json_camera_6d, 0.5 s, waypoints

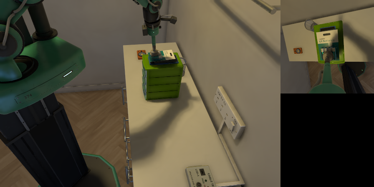R 71 -199 1009, 10 57 82, 8 82 -57, 0. Camera 1610, -1 -73 -69
{"arm": {"position": [0.071, -0.199, 1.009], "rotation": [0.992, -0.125, -0.033, 0.084, 0.815, -0.573], "gripper": 0.000}}

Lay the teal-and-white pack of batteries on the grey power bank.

{"arm": {"position": [0.071, -0.198, 1.009], "rotation": [0.993, -0.119, -0.027, 0.082, 0.816, -0.572], "gripper": 0.040}}
